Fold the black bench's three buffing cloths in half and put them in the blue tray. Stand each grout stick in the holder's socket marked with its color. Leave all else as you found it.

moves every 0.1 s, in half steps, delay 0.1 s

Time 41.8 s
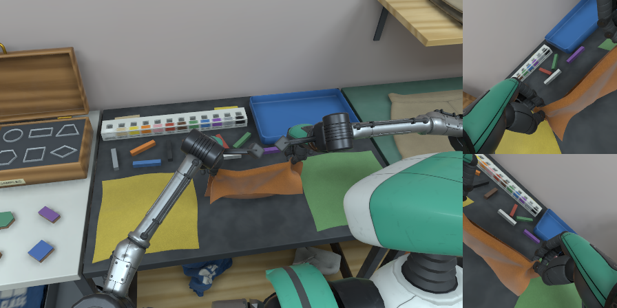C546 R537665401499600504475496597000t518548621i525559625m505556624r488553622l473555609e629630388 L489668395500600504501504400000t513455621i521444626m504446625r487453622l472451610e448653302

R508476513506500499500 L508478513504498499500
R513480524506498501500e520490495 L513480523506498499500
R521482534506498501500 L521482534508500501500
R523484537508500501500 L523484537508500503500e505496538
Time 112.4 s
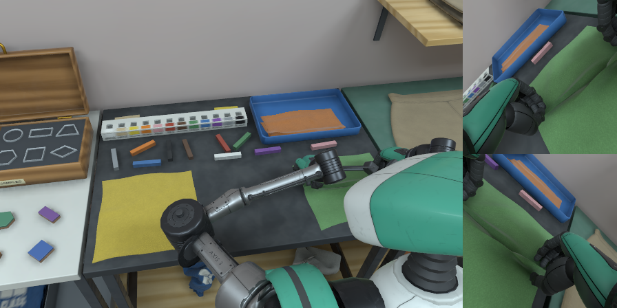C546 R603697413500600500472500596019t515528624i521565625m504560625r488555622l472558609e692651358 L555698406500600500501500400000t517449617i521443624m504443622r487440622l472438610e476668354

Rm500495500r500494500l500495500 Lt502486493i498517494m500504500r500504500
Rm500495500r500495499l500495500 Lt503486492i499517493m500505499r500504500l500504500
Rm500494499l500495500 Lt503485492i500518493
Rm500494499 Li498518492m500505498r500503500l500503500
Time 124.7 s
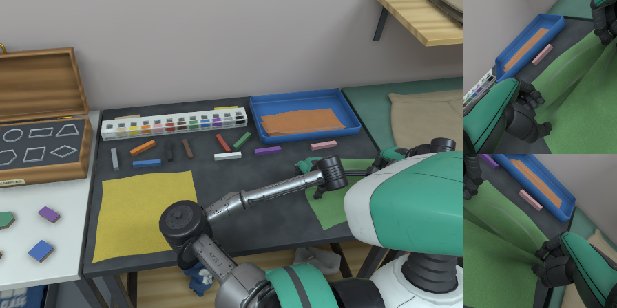C546 R603697413500600500472500596000t521545621i523558625m505545624r487547621l472549609e692652358 L556697404500600504501504400036t515478624i521428626m504428625r487427622l473425609e475668353

L500506500
hold
L498506500
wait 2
L500506500t500497501i500503500m500502501r500503500l500502500
Lt500495501i500506500m500504501r500505500l500504500
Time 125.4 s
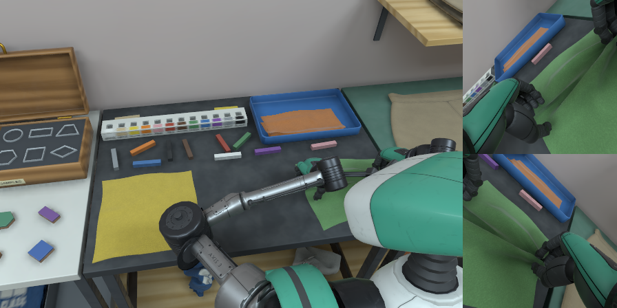C546 R603697413500600500472500596000t521545621i523558625m505545624r487547621l472549609e692652358 L556697404500600504501504400035t515478624i521428626m504428625r487427622l473425609e475669353

Lt500495500m500505500r500505500l500504500
L498508500t500493500i500506500m500506500r500505500l500504500
Lt500492500i500506500m500506500r500505500l500505500
Li500506500m500506500r500505500l500505500
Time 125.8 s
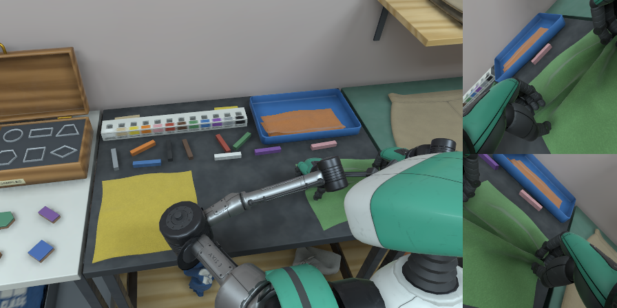C546 R603697413500600500472500596000t521545621i523558625m505545624r487547621l472549609e692652358 L556697403500600504501504400027t515476625i521435626m504434626r487433622l472430609e475669353

Lt500491499i500506500m500506500r500505500l500505500
Lt500489499i500506500m500506500r500505500l500506500
Li500506500m500506500r500505500l500506500
Lt500493499i500507500m500506500r500505500l500506500
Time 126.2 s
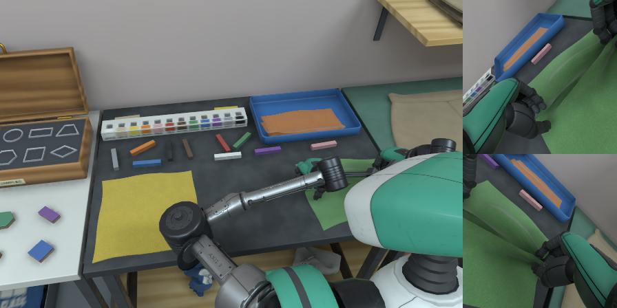C546 R603697413500600500472500596000t521545621i523558625m505544624r487547621l472549609e692652358 L556697403500600503501503400018t515475626i521442626m504441626r487439622l472436609e475669353

Li500507499m500506499r500505500l500506500
Li500507498m500506499r500505500l500506500
Li500505498m500506499r500505500l500506500
Lm500505500r500506500l500506500
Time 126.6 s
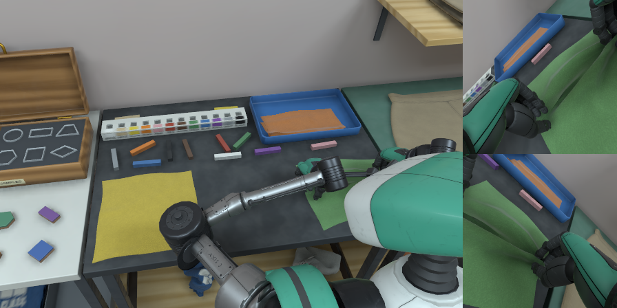C546 R603697413500600500472500596000t521545621i523558625m505544624r487547621l472549609e692652358 L556697403500600503501503400010t514475626i521450625m504448625r487445622l472444610e475669353

Lt501483496m501501499r500506500l501505500
Lt503468490i499509497m501504497
Lt505457481i498515492m501507495
Lt505463481i498516492
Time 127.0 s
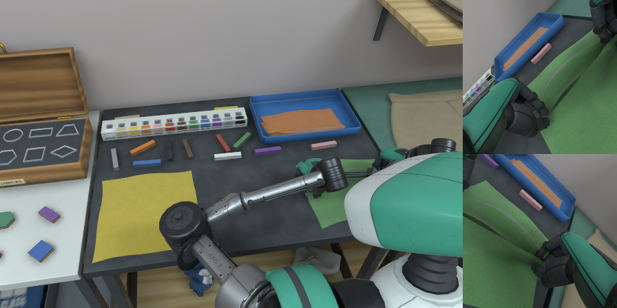C546 R603697413500600500472500596000t521545621i523558625m505544624r487547621l472549609e692652358 L556698403500600504501504400000t515461623i521453624m504453623r487453622l473451610e475669353

Lt506468483m500506497
Lt506470484
Rm500492495 Li498519490m501507497
Lt506470484m502507497
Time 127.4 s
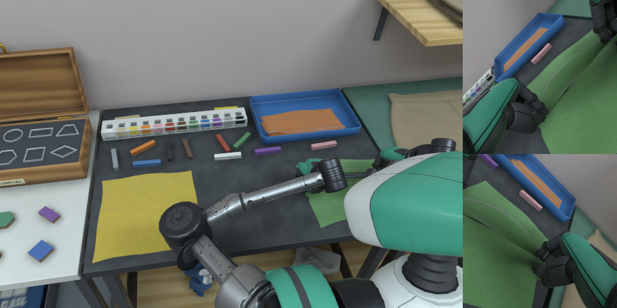C546 R603697413500600500472500596000t521545621i523558625m505544624r487547621l472549609e692652358 L556698403500600504501504400000t513457622i521453625m503454623r487453622l473451610e475669353

Li498519490
Lm500508496
Lt506470483
hold
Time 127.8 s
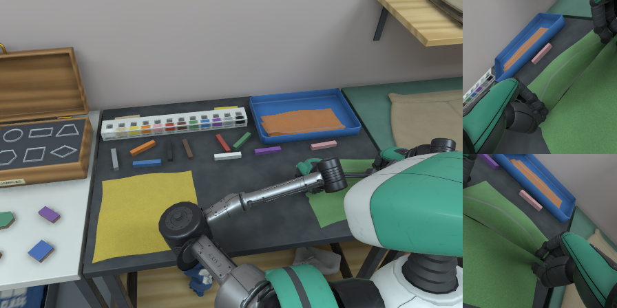C546 R603697413500600500472500596000t521545621i523558625m505544624r487547621l472549609e692652358 L556698403500600504501504400000t514457623i521452625m506454623r487453622l473451610e475669353

hold
hold
R500494500 L500500500
R500488500 L500496500
R498484500 L500490502m498507496
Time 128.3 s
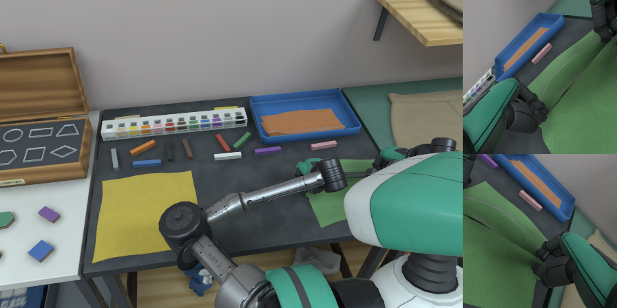C546 R603696413500600500472500596000t521545621i523558625m505544624r487547621l472549609e692651358 L556697403500600504501504400000t515457623i521452625m507454624r487453622l473451610e475669353

R498482500 L500486500
R500480500 L500484498
R500478500 L500482498
R498478500 L500482500e501486504
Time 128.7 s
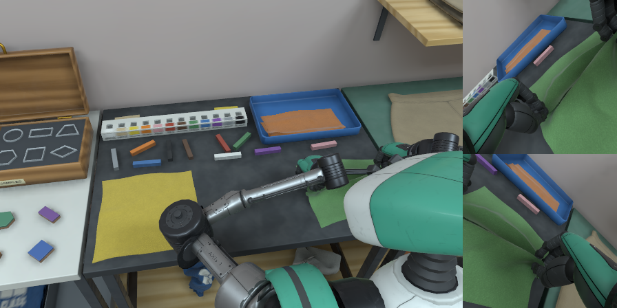C546 R603692413500600500472500596000t521545621i523558625m505544624r487547621l472549609e691651358 L556695403500600504501504400000t515457622i521451625m507454624r487453622l473451610e475668353

R498480500 L500484500i498518490m498505496r500496500l500498500e501486504
R500484500 L500488500t503477488i499513493m497503498l500496500
R500486500 L500488500t502486493i499509496m498500499
Lt502495497i502505498m499498501
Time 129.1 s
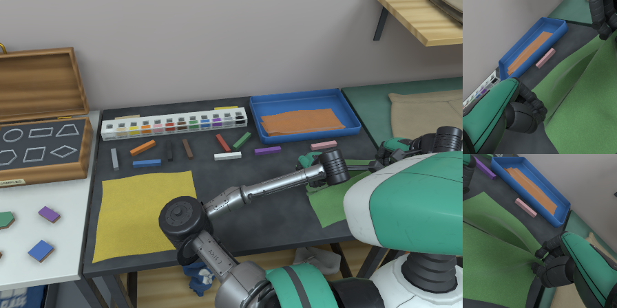C546 R603688414500600500472500596000t521545621i523558625m505544624r487547621l472549609e691650359 L556691404500600504501504400000t513456622i517449625m503453624r487450622l473448610e475665354

Lt502504500i505501500m500496502
Lt500505500
hold
R500498500 Lt500502500i500499500
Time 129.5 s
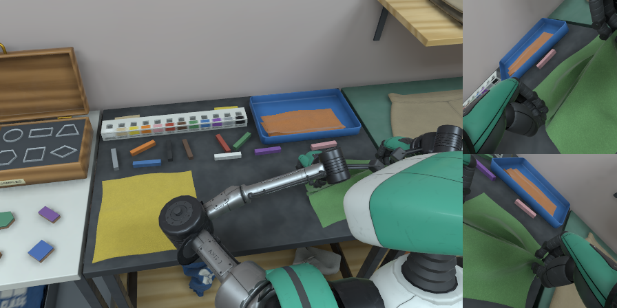C546 R603688413500600500472500596000t521545621i523558625m505544624r487547621l472549609e691649359 L555691404500600504501504400000t514460622i522449625m503449626r487449622l473447610e476665354

R500494500 Lt501507502i500492502m500492501r500492501l498493501
R498488498 L502498500t501520503i500483502m500480501r500482501l498484502
R498484498 Lt501527502i500470500m500469501r500471500l499474500
R500484500 L500498500i499477499m501478499r501480499
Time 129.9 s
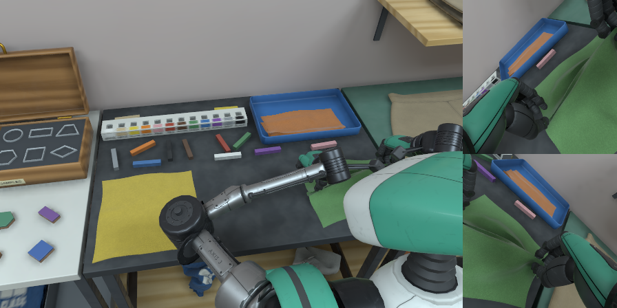C546 R603685413500600500472500596000t521545621i523558625m505544624r487547621l472549609e691649359 L556691404500600504501504400033t515478624i522432627m503429627r487431623l471431611e476665354

R500482500 L500498500i499485498m501488498l501490499
R498478500 L500496500r500495499l501492499
R498476500
R498476498 L500496498i500501500l501496499
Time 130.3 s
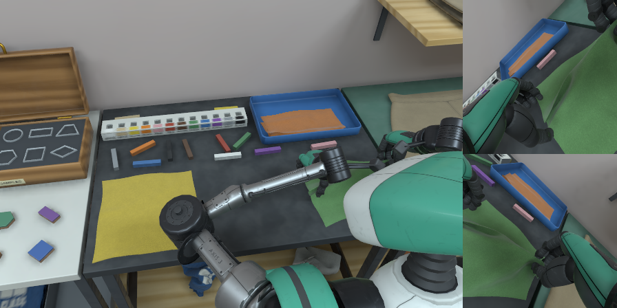C546 R602682413500600500471500596000t521545621i523558625m505544624r487547621l472549609e690648360 L556690404500600504501504400057t515489624i521417625m504418625r488419622l472417610e476665355

R498478498 Lt500499500i500501500r500499500
R498476498 L500498500
R498476500 L500498500
R498476500 L500496500
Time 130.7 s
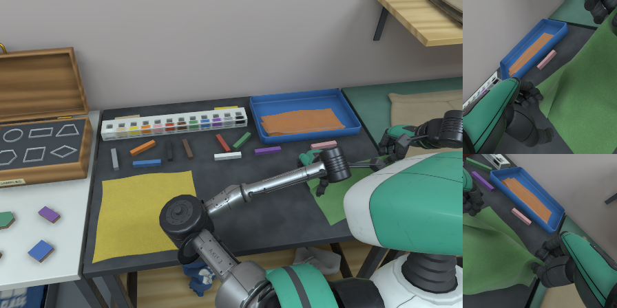C546 R602677413500600500471500596000t521545621i523558625m505544624r487547621l472549609e689647361 L556690404500600504501504400056t515489624i521418625m504417625r488418621l472415609e476665355

R498478500
R498478500e496486503 L502496500
R498480498
R500480498
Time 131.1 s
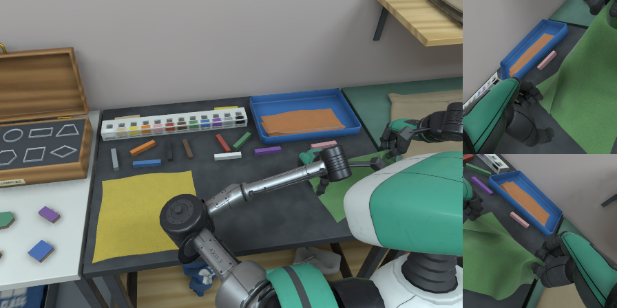C546 R601672413500600500471500596000t521545621i523558625m505544624r487547621l472549609e688645362 L556689404500600504501504400056t515488624i521418625m504417625r488418621l472415609e476664355

R500484500 L500500498
R498486500 L500498500
hold
hold
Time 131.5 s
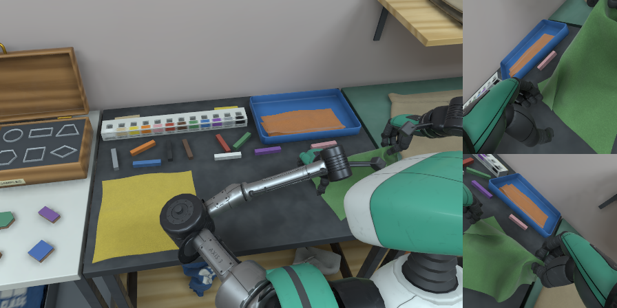C546 R601669413500600500471500596000t521545621i523558625m505544624r487547621l472549609e688643362 L556689404500600504501504400056t515488624i521418625m504417625r488418621l472415609e476664355

hold
hold
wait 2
R502500500 L504500501500498500500t500497500i500503500m500503500r500503500l500503500
L511500505500496500500t500496500i500502500m500501500l500504500
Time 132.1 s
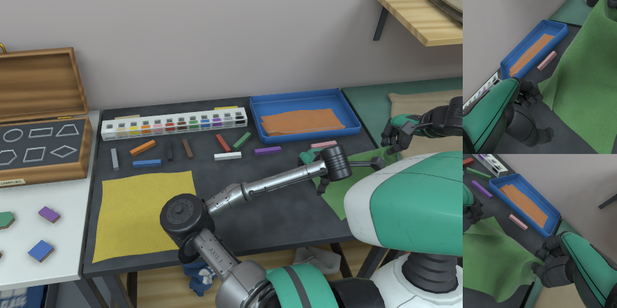C546 R601669413500600500471500596000t521545621i523558625m505544624r487547621l472549609e688643362 L556689404500600504501504400056t515488624i521418625m504417625r488418621l472415609e476664355

R502502500 L515502508500494500500t501485499i500507500m500504500r500503500
R502504500 L517502510500492500500t500498500i500501500m500501500
R502504500 L519502510498492500500t501489498i500507499m500505499
R500502500 L521502509498492500500t500506501i500499500m500501500
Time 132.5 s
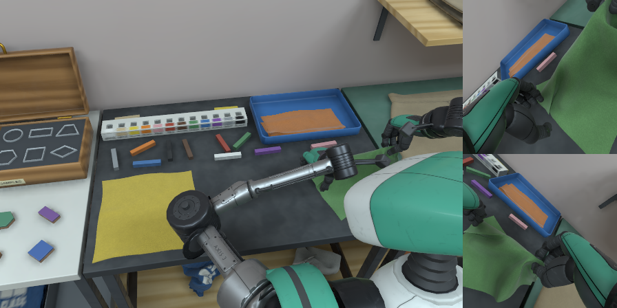C546 R602670413500600500471500596000t521545621i523558625m505544624r487547621l472549609e688644362 L559689406500600503506503400043t515480624i521423625m504421625r488421622l473419609e481664359

R500504500 L519502510500492500500i500498500
R502504500 L517502510500492500500
R502504500 L515504508500494500500
R502504502 L513504506500494500500
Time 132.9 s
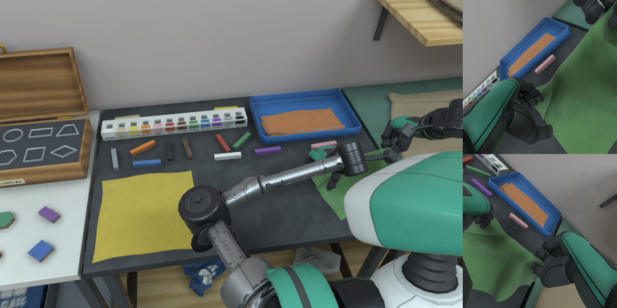C546 R602670413500600500471500596000t521545621i523558625m505544624r487547621l472549609e688644362 L563690408500600503512503401047t515484625i521422625m504422625r488421622l473419609e486664361

R502504502 L506506503
R502504500 L502510502
R502504500 L500514500
R502504500 L500514498
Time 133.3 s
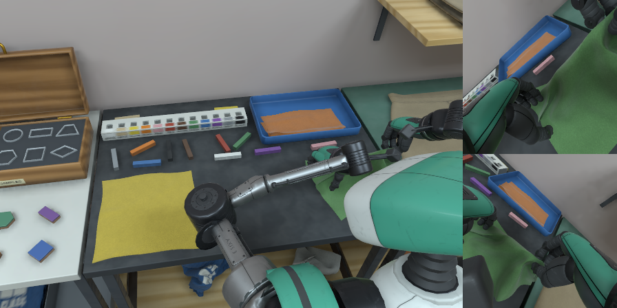C546 R602672414500600500471500596000t521545621i523558625m505544624r487547621l472549609e689644361 L565692409500600502514502401048t515485625i521422625m504422625r488421622l473419609e488665362

R502504500 L500516498
R502504500 L500516500
R502504500 L500514500
R502504500 L500512500
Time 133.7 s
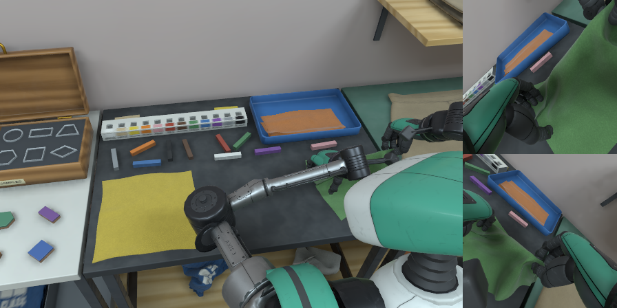C546 R603673414500600500472500596000t521545621i523558625m505544624r487547621l472549609e689645361 L565695409500600502514502401048t515485625i521422625m504422625r488421622l473419609e487666362

R502504500 L500510498
R502504500 L500506498
R500504500 L500506500
R500504500
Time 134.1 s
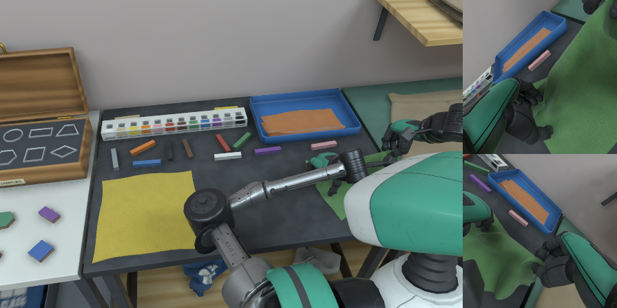C546 R603674414500600500472500596000t521545621i523558625m505544624r487547621l472549609e690645360 L565697409500600503514503401048t515484625i521422625m504422625r488421622l473419609e487668361

L500508500
R502502502 L500510500
hold
hold
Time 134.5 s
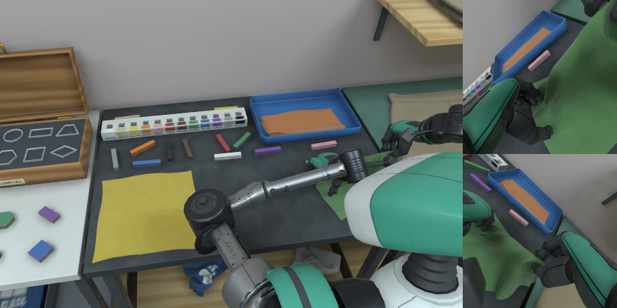C546 R603674414500600500471500596000t521545621i523558625m505544624r487547621l472549609e690646360 L565697409500600502514502401048t515485624i521422625m504422625r488421622l473419609e487668361

Lt500501500
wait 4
Lt501498500i500503500m500503500r500503500l500502500
Lt501495500i500505500m500505500r500505500l500505500
Lm500505500r500505500
Li500504500m500505500r500505500l500505500
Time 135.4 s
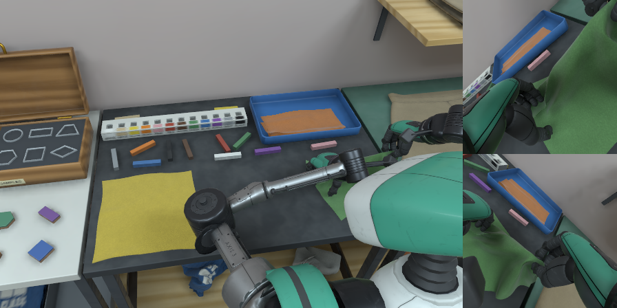C546 R603674414500600500472500596000t521545621i523558625m505544624r487547621l472549609e690646360 L565698409500600502514502401045t515484624i521424625m504424625r488424622l472421609e487668361

Li500504500m500505500r500505500l500505500
Lt500495500i500504500m500505500r500505500l500505500
Lt501500500i500504500m500505500r500505500l500505500
Li500504500m500505500r500505500l500505500
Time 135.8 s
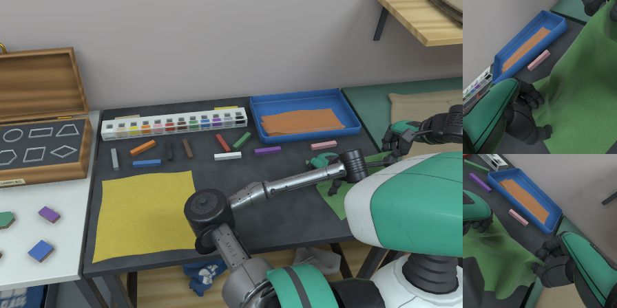C546 R603674414500600500471500596000t521545621i523558625m505544624r487547621l472549609e690646360 L565697408500600502514502401038t515483624i521430625m504431625r488430622l472428609e487668361

Li500504500m500505500r500505500l500505500
Li500504500m500505500r500505500l500505500
Li500504500m500505500r500505500l500505500
Li500504500m500505500r500505500l500505500
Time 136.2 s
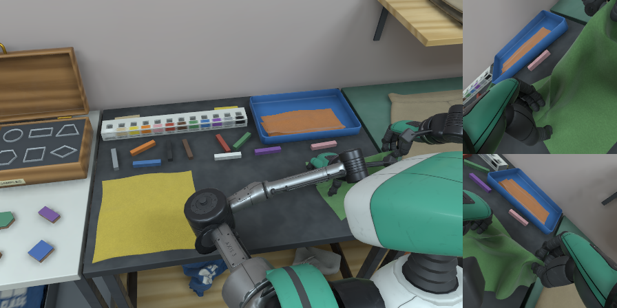C546 R603674414500600500471500596000t521545621i523558625m505544624r487547621l472549609e690646360 L565698409500600502514502401034t515484624i521434625m504437625r488436622l472434609e487668361

Li500505500m500505500r500505500l500505500
Li500505500m500506499r500505500l500506500
Li500505500m500506499r500505500l500506500
Li500505500m500506499r500505500l500506500
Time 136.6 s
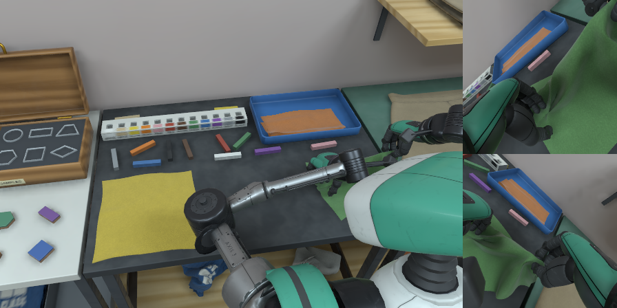C546 R603674414500600500471500596000t521545621i523558625m505544624r487547621l472549609e690646360 L565697409500600502514502401029t515485624i521440625m504441626r488443622l472441609e487668361

Lt500499500i500505500m500505500r500505500l501506500
Li500506500m500505500r500505500l501506500
Li500506499m500506499r500505500
Li500507499m500501499r500504500
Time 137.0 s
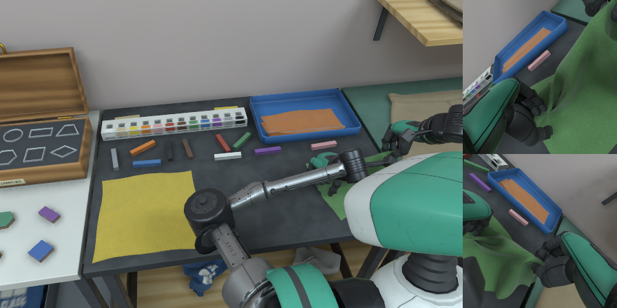C546 R603674414500600500471500596000t521545621i523558625m505544624r487547621l472549609e690646360 L565697409500600503514503401024t515485624i521446626m504446626r488450622l473449610e487668361

Li500506499
Lt501492500i500502499m500502499
Lt502478497i499507497m501506498
Lt503465491i498513494m501510496
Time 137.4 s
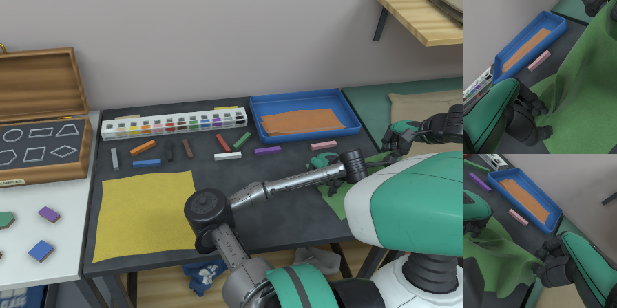C546 R603674414500600500471500596000t521545621i523558625m505544624r487547621l472549609e690646360 L565698409500600502514502401019t515484624i521452625m504447625r488453622l473451609e487668361

Lt505456485i498517491m501512495
Lt504466486i498515492m501511496
Li497515492m501511496
Lt503466485i498517491m500511495
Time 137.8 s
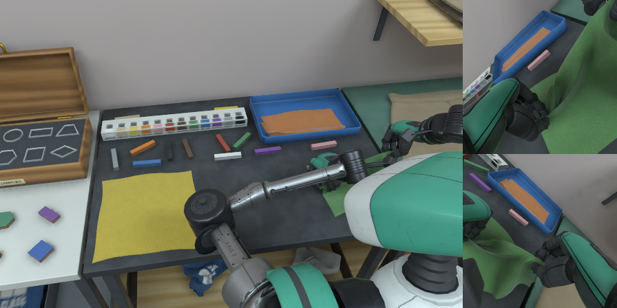C546 R603674414500600500471500596000t521545621i523558625m505544624r487547621l472549609e690646360 L565698409500600503514502401001t516470623i521456623m505452624r488453622l473451609e487668361

Lt503465485
Lt503464484
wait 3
L496504499
L496498499
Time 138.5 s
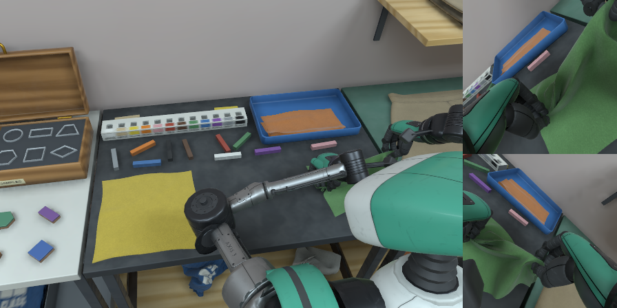C546 R603674414500600500471500596000t521545621i523558625m505544624r487547621l472549609e690646360 L565698409500600503514503401000t517467623i521454624m503455624r488453622l473451609e487668361

L496494501e496490501
R500498500 L496490501
R500496500 L498486498
L498484498
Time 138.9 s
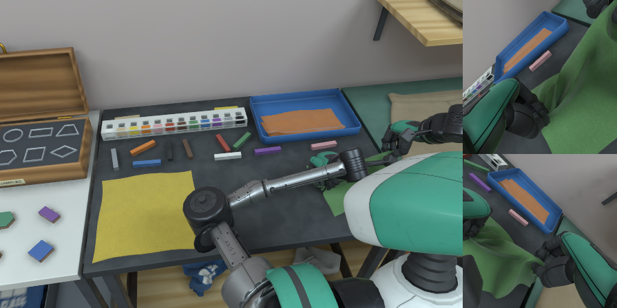C546 R603674414500600500471500596000t521545621i523558625m505544624r487547621l472549609e690646360 L564696409500600502514503401000t517467623i521453624m503456624r488453622l473451609e487666361

L496480499500502500500
R500498500 L492476499
L492472497500502500500
L492470497502504500500
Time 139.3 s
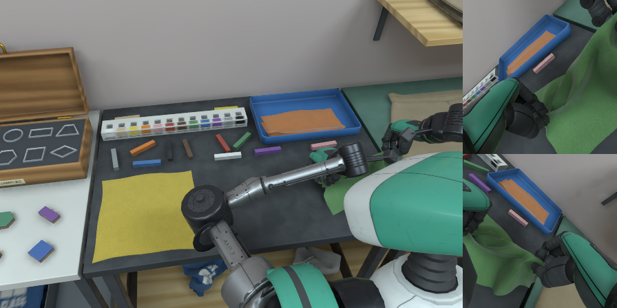C546 R603674414500600500471500596000t521545621i523558625m505544624r487547621l472549609e690646360 L563692408500600502513502401000t517466623i521453625m503456624r488453622l473451609e486665361

R500498500 L490470499502504500500
R498496500 L488470498500504500500
R498494500 L488468498500504502500
R498490502502498500500 L488468498502504502500
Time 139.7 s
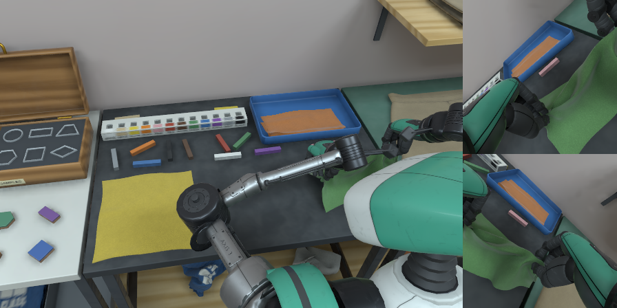C546 R603673414500600500471500596000t521545621i523558625m505544624r487547621l472549609e689645360 L561685408500600503510503401000t517466623i521453625m503456624r488453622l473451609e484662361

R498488502504498501500 L490468497502504500500
R498486502504500501500 L490468497502504500500
R499486504504500501500 L490470497500504500500e489482495
R499486504504498501500 L488470500500504500500
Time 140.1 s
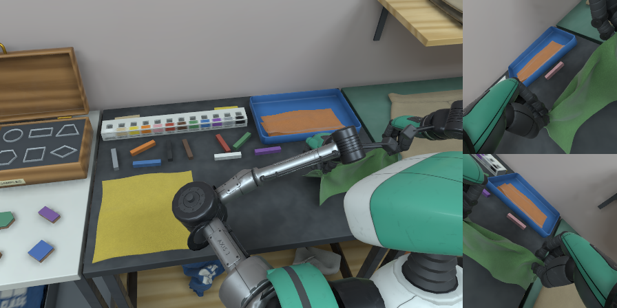C546 R603670415499600503471497596000t521545621i523558625m505544624r487547621l472549609e689645361 L558677408500600505507505400000t517466623i521453625m503456624r488453622l473451609e482659359

R499484504504498501500 L490470501502504500500
R499484504504500501500 L492472501504504499500
R498486502504500501500 L492470503504502499500
R498486502504498501500 L490470503504502501500
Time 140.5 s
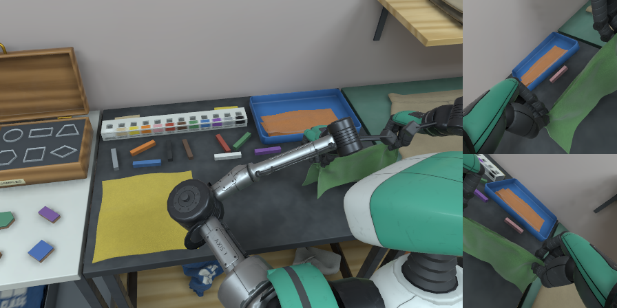C546 R602668416498600505470494595000t521545621i523558625m505544624r487547621l472549609e689645361 L556672408500600507504507400000t517466623i521453625m503456624r488453622l473451609e481657359

R499486504504498501500 L490472503504502501500
R499486504504500501500 L491474505504502499500
R498488502504500499500 L493476505502502500500
R498490502504500499500 L494480503502502500500
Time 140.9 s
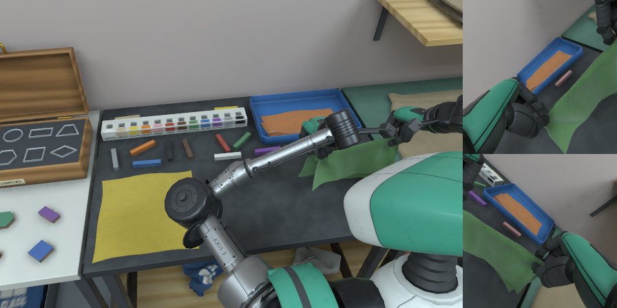C546 R602665417497600509469491595000t521545621i523558625m505543624r487547621l472549609e689644361 L555666409500600509503509400000t517466623i521453625m503456624r488453622l473451609e480654358

hold
hold
hold
hold
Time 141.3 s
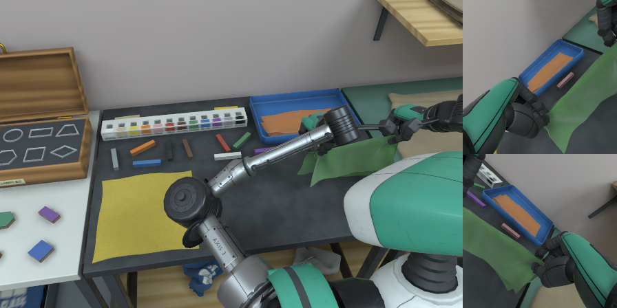C546 R602664418497599510469490595000t521545621i524558625m505543624r487547621l472549609e689644361 L554664410500600510502510401000t517466623i521453625m503456624r488453622l473451609e479653358

hold
hold
hold
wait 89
R499496504 L497494504502500502500
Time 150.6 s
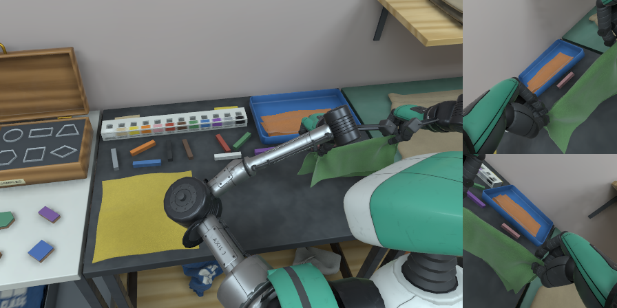C546 R602664418497599510469490595000t521545621i524558625m505543624r487547621l472549609e689644361 L554664410500600510502510401000t517466623i521452625m503456624r488453622l473451609e479653358

R497492508502500500500 L495492509
R496490513 L496490513502500500500
R494488515504500501500 L494488513504500499500
R494488515504498501500 L492488515504502501500
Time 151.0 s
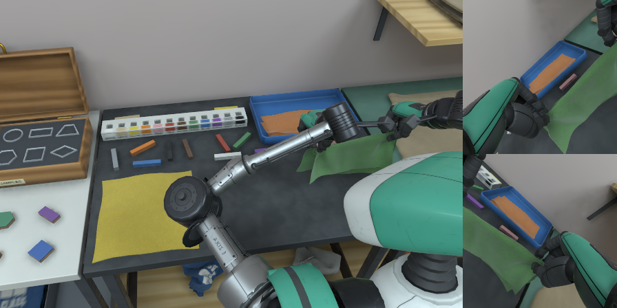C546 R601662420497599511469489594000t521545621i524558625m505543624r487547621l472549609e688643362 L553662412500599511502511401000t517466623i521452625m503456624r488453622l473451609e480653358

R494486515504498499500e495490507 L492488517504502501500
R492486519504500499500e493488509 L492486519504500501500
R492486519506500499500 L492486519504500501500
R492488519506500501500 L492488519504500501500
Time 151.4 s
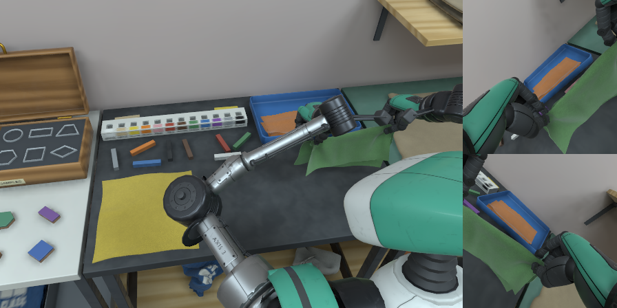C546 R599659424497599515468485594000t521545621i524558625m505543624r487547621l472549609e686641364 L551659416498599515501515401000t517466623i521452625m503456624r488453622l473451609e480652358

R493488521506500501500 L492488519506500501500
R495490521504500499500 L492490519506500501500
R493492521504500499500 L491492521504500501500
R491496525506500501500 L489496526504500501500
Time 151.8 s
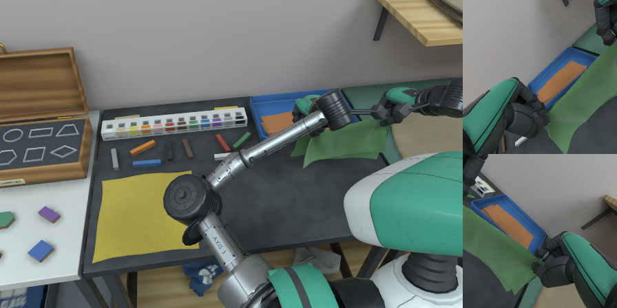C546 R597657429497598518468482593000t521545621i524558625m505543624r487547621l472549609e683641367 L549657421497598518501518402000t517466623i521452625m503456624r488453622l473451609e480651358

R492498531506500501500 L490498532506500501500e498496498
R491500536506500501500 L491500536508500501500e498496498
R491500538508500501500 L489498536508500501500
R491500538508500501500 L489500538508500501500
